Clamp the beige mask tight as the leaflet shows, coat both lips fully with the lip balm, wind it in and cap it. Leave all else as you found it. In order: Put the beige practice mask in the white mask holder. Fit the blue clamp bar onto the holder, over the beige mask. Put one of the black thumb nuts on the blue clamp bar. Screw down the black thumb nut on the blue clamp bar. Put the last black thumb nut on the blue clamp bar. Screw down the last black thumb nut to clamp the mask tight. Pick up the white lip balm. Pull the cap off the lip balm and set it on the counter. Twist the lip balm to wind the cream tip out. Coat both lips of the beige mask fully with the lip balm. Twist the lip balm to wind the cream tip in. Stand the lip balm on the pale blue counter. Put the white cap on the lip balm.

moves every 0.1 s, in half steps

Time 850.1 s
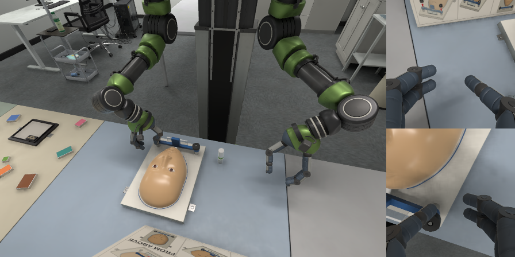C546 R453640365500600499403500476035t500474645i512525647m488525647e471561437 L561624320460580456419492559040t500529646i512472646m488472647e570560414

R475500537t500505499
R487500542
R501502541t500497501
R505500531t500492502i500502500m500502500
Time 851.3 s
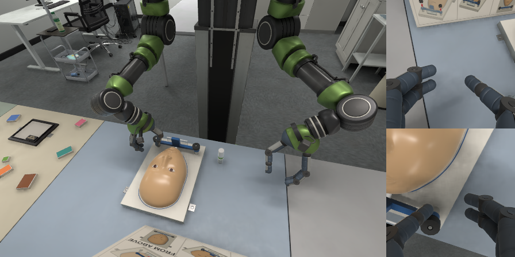C546 R454640363500600501403500475044t500467646i512527647m488527647e470561436 L560624320460580455419492559040t500529646i512472646m488472647e570560414

R542500553t500504500
R522502557t500504500
R508502542
hold
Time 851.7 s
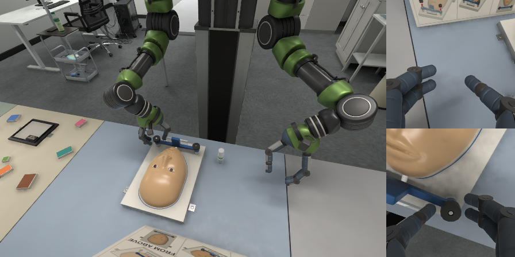C546 R461640371500600500403500475040t500470646i512527647m488527647e473560445 L560624320460580455419492559040t500529646i512472646m488472647e570560414

hold
Rt500506500i500494500m500495500
hold
Rt500506500m500495500
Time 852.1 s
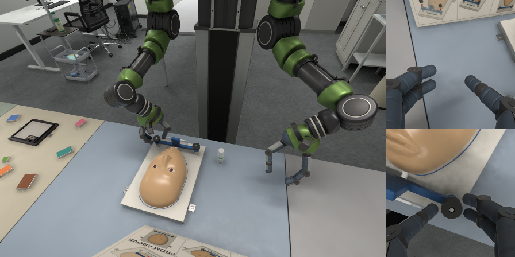C546 R461640372500600500403500475032t500475646i512524647m488524647e473560445 L560624320460580455419492559040t500529646i512472646m488472647e570560414

Rt500506500i500494500m500495500
Rt500506500i500494500m500495500
Rt500506500i500494500m500495500
Rt500501500i500499500m500495500
Rt500511496i500492497m500493498
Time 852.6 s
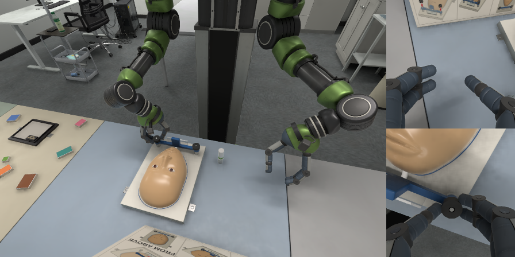C546 R461640372500600500403500475023t500479647i512519648m488519647e473560445 L560624320460580455419492559040t500529646i512472646m488472647e570560414

Rt500524488i500482492m500484493
Rt500531483i500476489m500478490
Rt500525487i500480492m500482492
Rt500526487i500479491m500480492
Rt500528485i500477490m500478490
Rm500478491
Rt500530483i500475488m500476489
Rt500532482i500473488m500475489
hold
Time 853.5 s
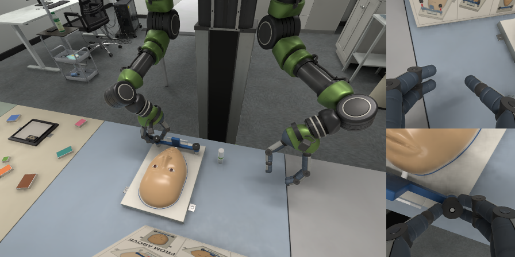C546 R461641372500600500403500475019t500482645i512518646m488518646e473560445 L560624320460580455419492559040t500529646i512472646m488472647e570560414

R499498502500512500500m500475488
R499498502500530500500
R499498502500550500500
R499498502498562499500
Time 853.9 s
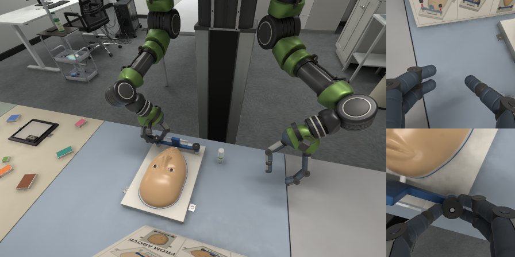C546 R461641372499600500401500488019t500482645i512518646m488518646e474560447 L560624320460580455419492559040t500529646i512472646m488472647e570560414

R499498502498568499500
R499498502498570499500
R499498502500566500500
R499498502500562500500
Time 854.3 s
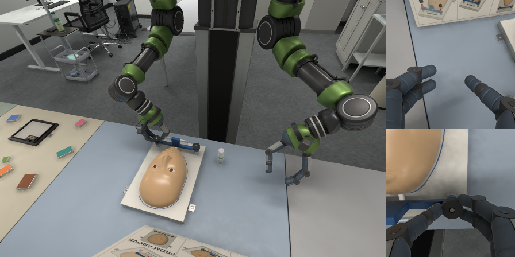C546 R461641372500600500402500522019t500482645i512518646m488518646e477559452 L560624320460580455419492559040t500529646i512472646m488472647e570560414

R499498502500556500500
R499498502498552499500
R500498503498550499500
R500498503500550500500
